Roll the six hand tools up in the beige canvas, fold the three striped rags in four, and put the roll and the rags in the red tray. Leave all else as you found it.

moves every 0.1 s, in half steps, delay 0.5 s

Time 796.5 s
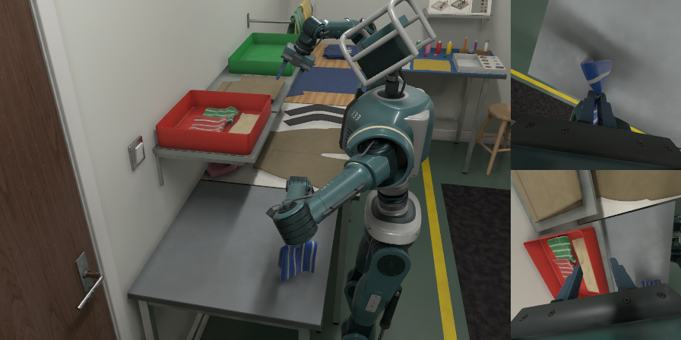C531 R519647655458590510587544479050e595616700 L525740542501600500490500600008e517665470

L492472515500470500500
L494470515500470500500
L494464517500470500500
L493456521500468500500
L495452524500470500500
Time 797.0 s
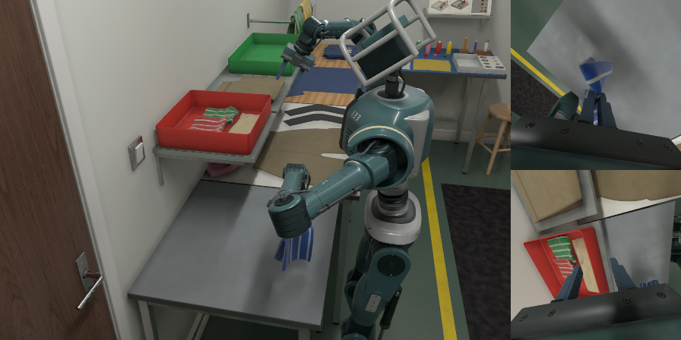C531 R519647655458590510587544479050e595616700 L522732547500600500462500592007e514663473

L497450524500470500500
L497450524500470500500
L495450524500470500500
L495450524500470500500e483470524
Re500500500 L497450524500470500500e485468526
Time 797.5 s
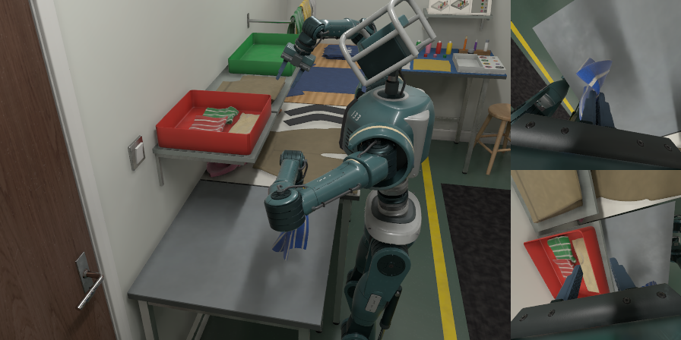C531 R519647655458590510587544479050e595616700 L521723551500600500436500577003e511660477

L497454522500472500500e489472527
L498460520500476498500e492470521
L500468518500484498500e498430516
L499478512500488500500e511390511
L498488504500492500500e514422504
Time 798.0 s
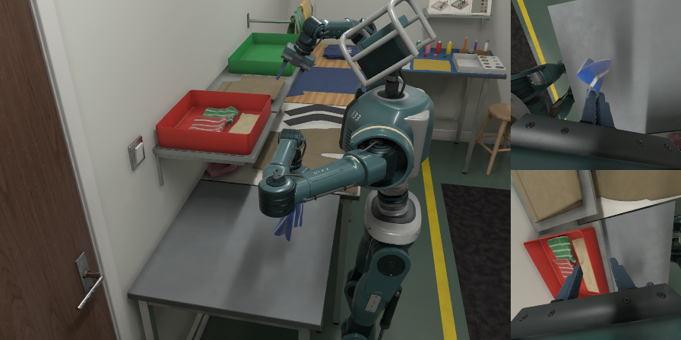C531 R519647655458590510587544479050e595616700 L520709558500600500417500556003e506654484

Le508472499
hold
L498500500
hold
hold
